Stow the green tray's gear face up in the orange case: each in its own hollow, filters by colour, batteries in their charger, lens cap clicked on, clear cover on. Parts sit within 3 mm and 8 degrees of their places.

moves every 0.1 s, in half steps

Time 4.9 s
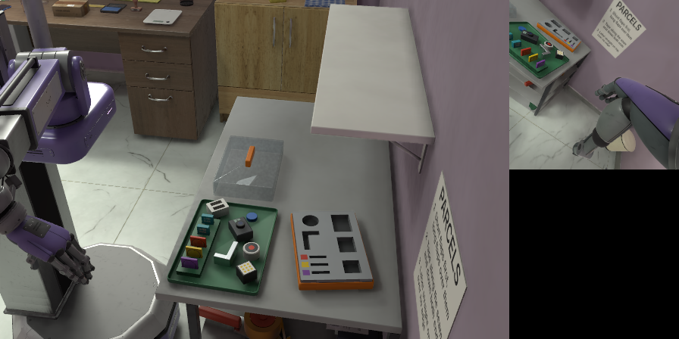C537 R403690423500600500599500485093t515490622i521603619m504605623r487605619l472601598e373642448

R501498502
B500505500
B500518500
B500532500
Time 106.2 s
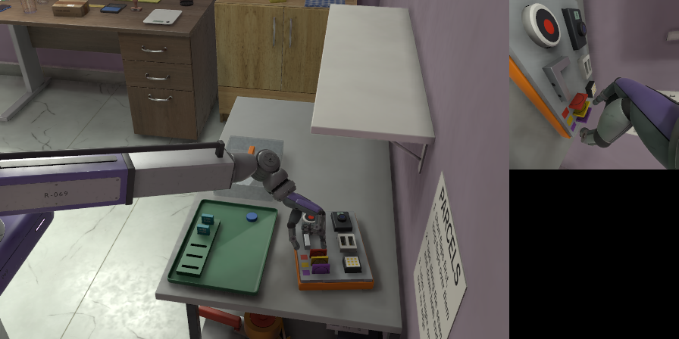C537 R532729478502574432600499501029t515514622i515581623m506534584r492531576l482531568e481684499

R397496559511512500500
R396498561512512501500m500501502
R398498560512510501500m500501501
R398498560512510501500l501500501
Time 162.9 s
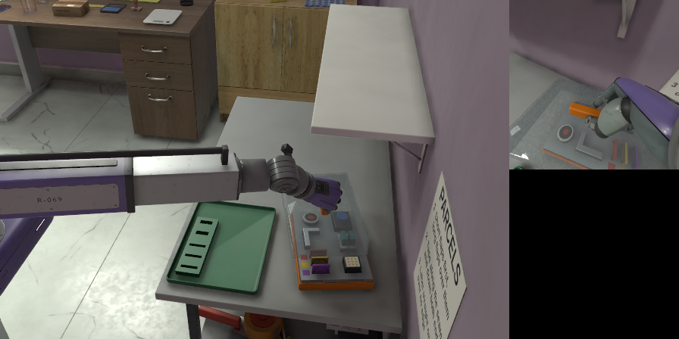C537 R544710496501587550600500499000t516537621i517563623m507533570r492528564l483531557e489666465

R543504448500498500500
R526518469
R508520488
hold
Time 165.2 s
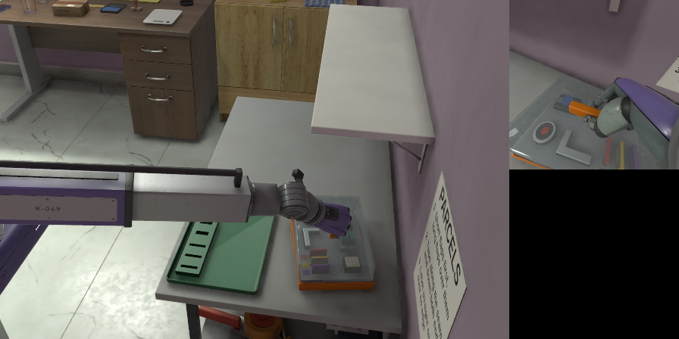C537 R549724490502587549600501495000t518537621i518563623m507533570r492528564l483531556e495678460

R500460500
R499448498t505528486
R497450499
R497460497
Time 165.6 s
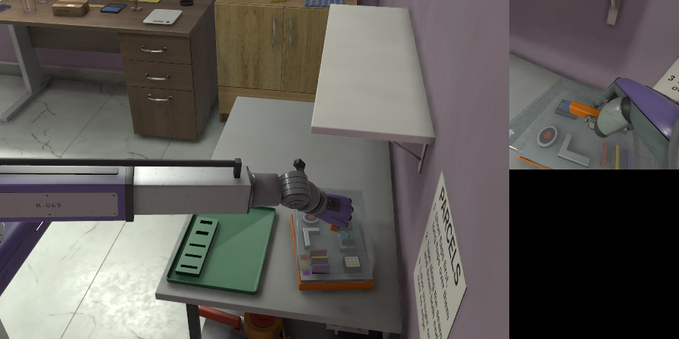C537 R549716490501587549600501495000t518537622i517563623m507533570r492529564l483531556e495671460

R497476499
hold
hold
hold
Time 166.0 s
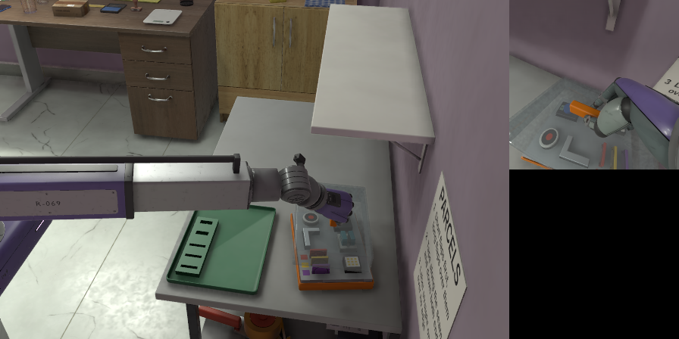C537 R549713491501587549600501495000t518537622i517563622m507533570r492529564l483531556e495668460

Rt503528486l500500501
hold
hold
R499496498499492498500
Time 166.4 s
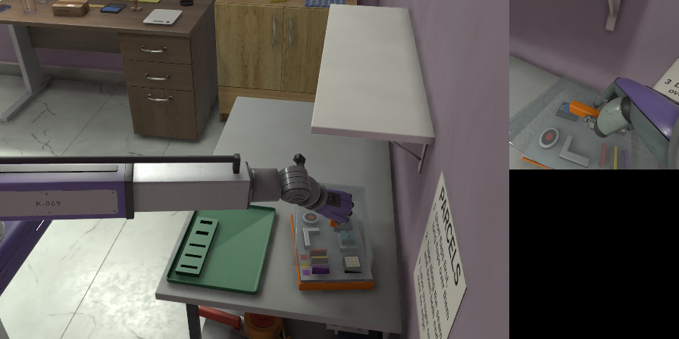C537 R549713491501587549600501495000t518537622i517563623m507533570r492529564l483531557e495668460

R498496496498484496500
R498496496499482494500
R498496496499484494500
hold
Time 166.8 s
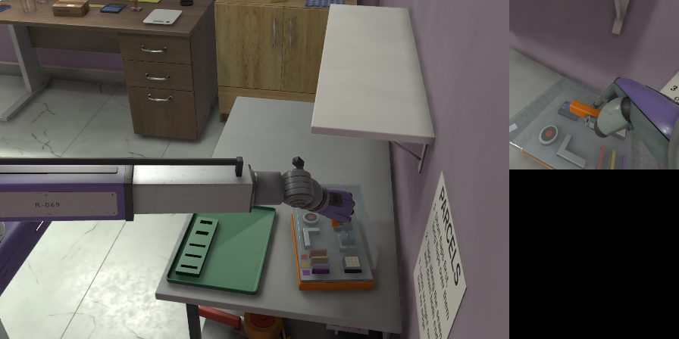C537 R549713490499587549600499504000t518537622i517563622m507533570r492529564l483531557e497669458

hold
hold
Rt502528486
hold
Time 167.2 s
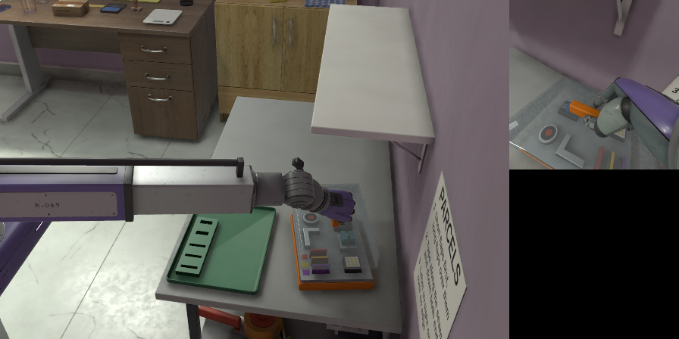C537 R549713490499588548600498507000t518537622i517563622m507533570r492529564l483531557e497669458

hold
hold
R497516499
R497534499498500501500
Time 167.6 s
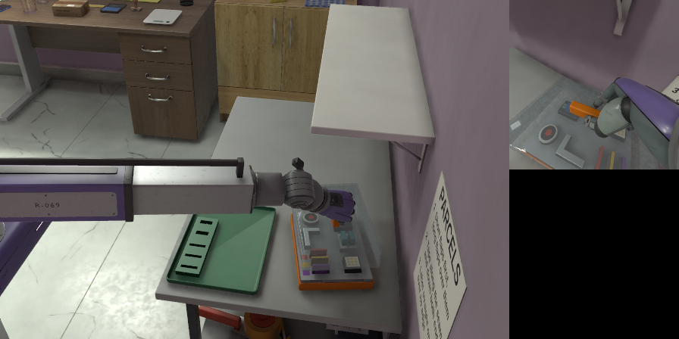C537 R549713490499588548600498507000t517537622i517563623m507533570r492529564l483531557e497670458

R499550498499500503500
R499548498
R499540498
R497526499
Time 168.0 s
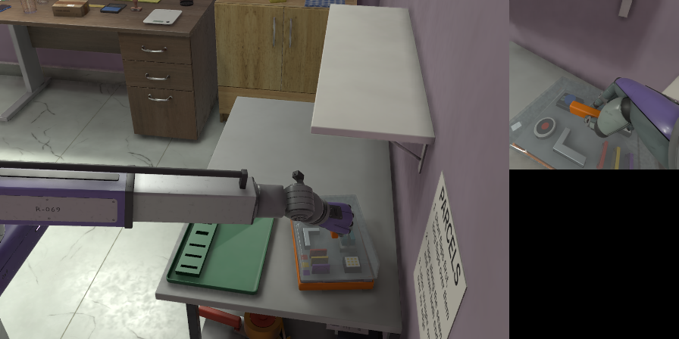C537 R549723490498588548600499507000t517537622i517563623m507533570r492529564l483531557e498678458

R497516499
R497514499t502527487i504470489
hold
Rt501527486
hold
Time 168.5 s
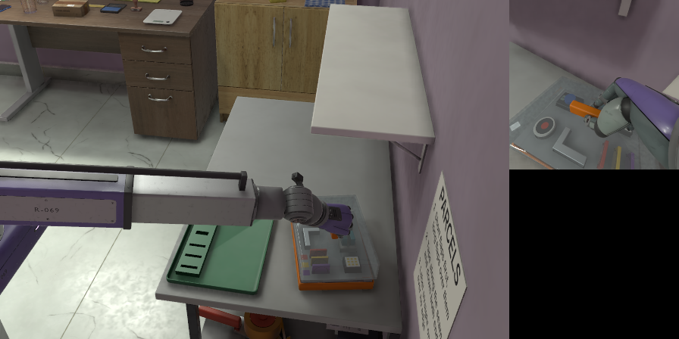C537 R549724490498588548600498507000t518538621i516564622m507533570r492529564l483531557e498678458

R497508499
R497500499
R497496499500502500500
R495496498500506500500
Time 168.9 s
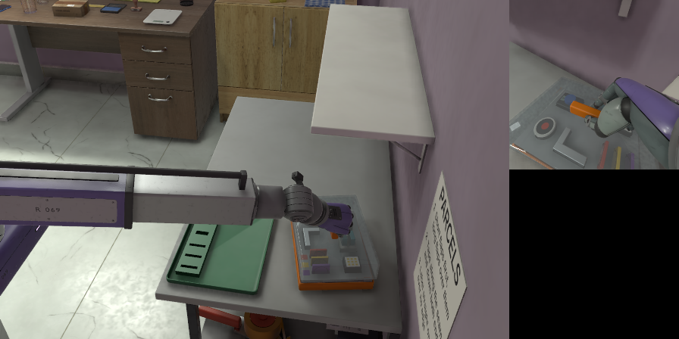C537 R549723490499588548600498506000t516537621i516564622m507533570r492529564l483531557e497678458

R495496498500508500500
hold
hold
hold
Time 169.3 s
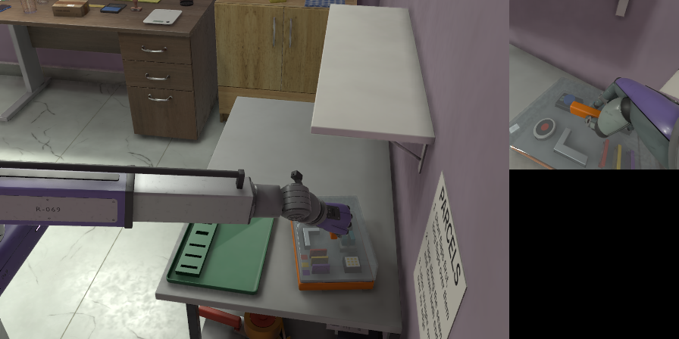C537 R549723490500588548600498503000t516537621i516564622m507533570r492529564l483531557e496678459

hold
Rt504528485
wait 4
R498496501
hold
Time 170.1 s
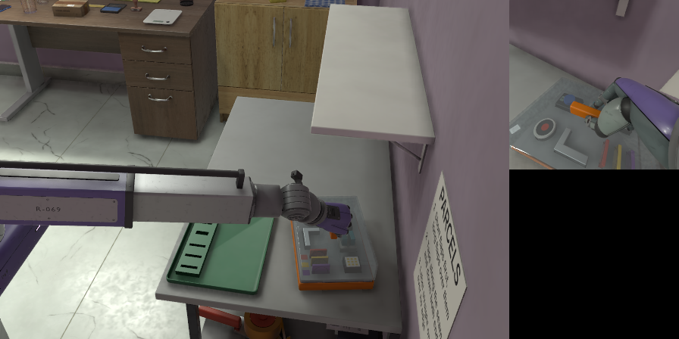C537 R549723491500588548600498503000t516537621i516564622m507533570r492529564l483531557e496677459

hold
R497500499
R497504499
R499506498
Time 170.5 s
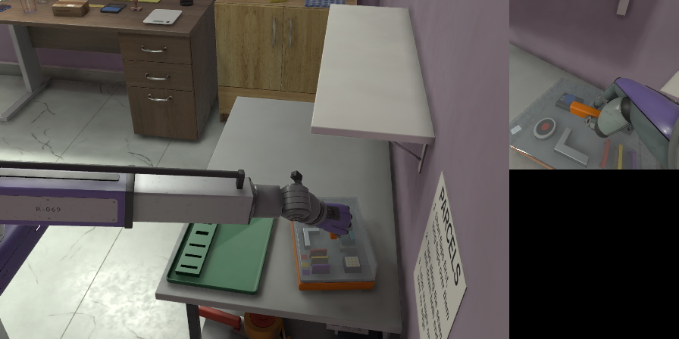C537 R549724491500588548600498503000t516537621i516564622m507533570r492529564l483531557e496678459

R499508498
R499506498t505528485i505470489
hold
R497498499
hold
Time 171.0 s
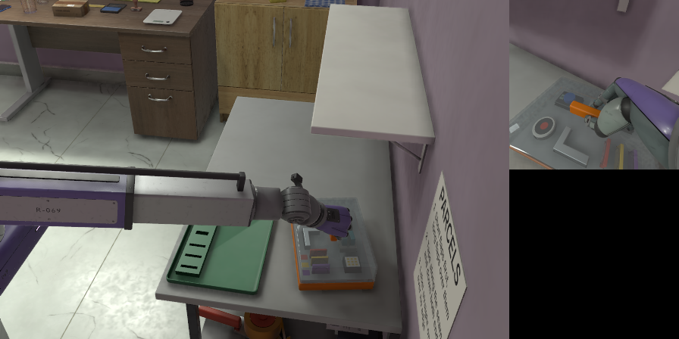C537 R549726491500588548600498503000t517538621i517564623m507533570r492529564l483531557e496679459

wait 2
Rt503518493i502481495r500500499
R497496499t500503499i500497499r500500499
Rt500499500i500501500r499500500
Rr499500500
Rt500499499i500501500r500500499
Rr500500499
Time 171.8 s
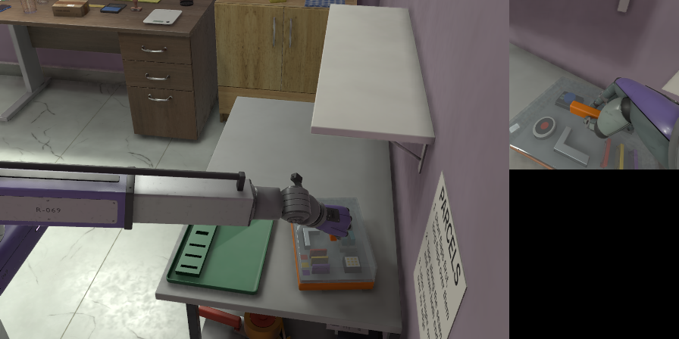C537 R549726491500588548600498503000t517535622i517567623m507533570r492529564l482531557e496679459

Rt500496500i500503501
Rt499490500i499506500m500502505r500501506l500500502
Rt499487500i499509500m500501510r500501507l500500509
Rt499486501i499510500m500500510r500501505l500500506
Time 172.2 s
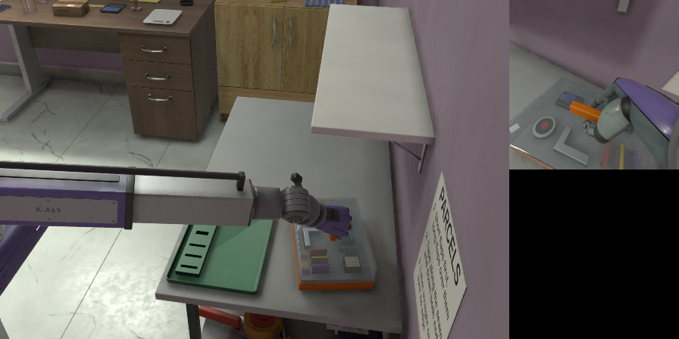C537 R549726491500588548600498503013t516525621i516574623m507534576r492529570l482531561e496679459

Rt499488501i499511500m500502509r499502508l500501509
R499494498t499488500i499511499r499501507l500501505
R499474498m499503505r500500505l500502504
R495452498i500503500r500501502l500501502
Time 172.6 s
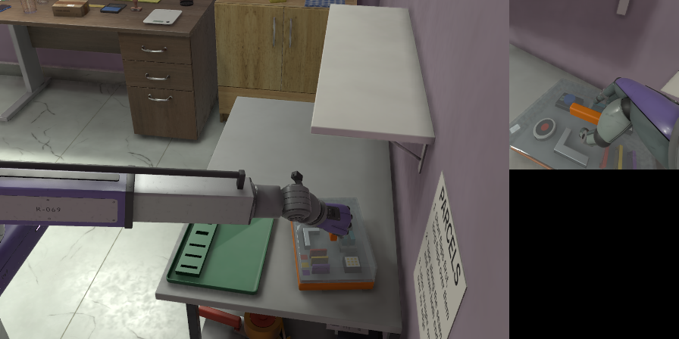C537 R549723491500588548600498503033t515512622i515585623m506536584r491530577l482532568e496678459

R478432501t500498500i500499500r500501501l500501503
R461424506m500500502l500500503
R441432511
R429448512
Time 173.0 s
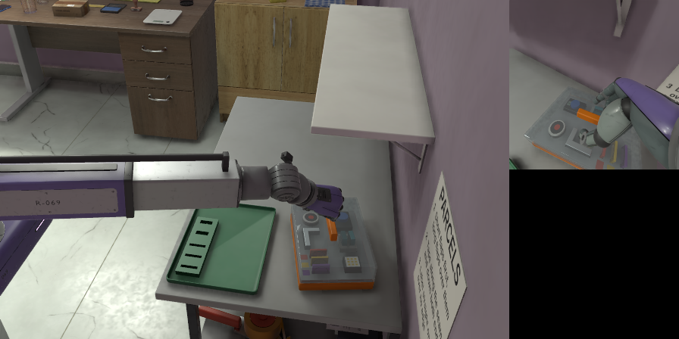C537 R541710492500588548600498503034t515511622i515584623m506536586r491532578l482532570e490667460

R431466511
R443474510
R467484504
hold
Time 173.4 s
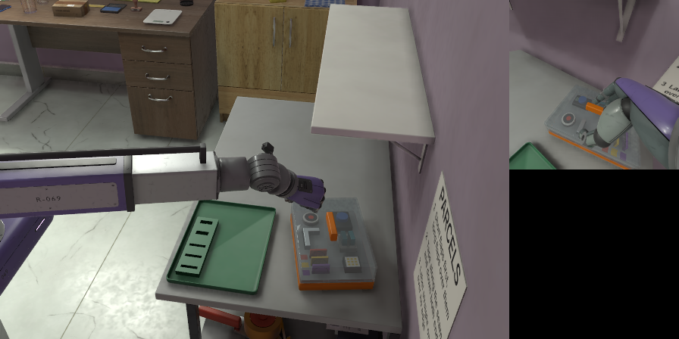C537 R531706494500588548600498503034t515511622i515584623m506536586r491532578l482532570e479662461

hold
hold
hold
hold
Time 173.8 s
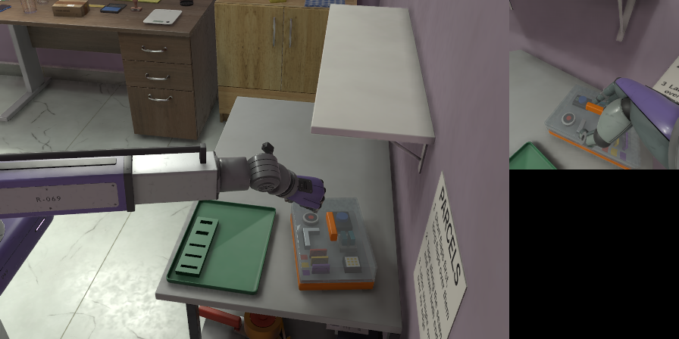C537 R531706494500588548600498503034t515511622i515584623m506536586r491532578l482532570e479662461

hold
hold
hold
hold
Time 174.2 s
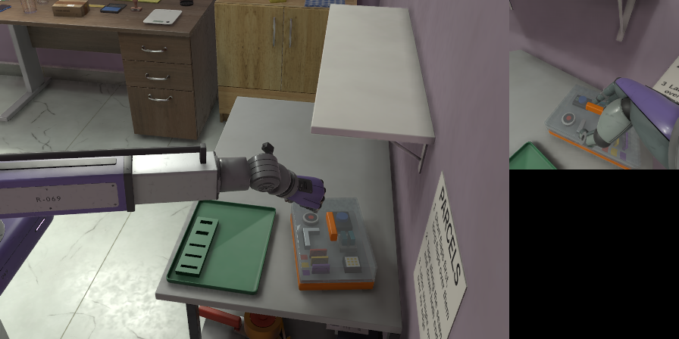C537 R531706494500588548600498503034t515511622i515584623m506536587r491532578l482532570e479662461

done
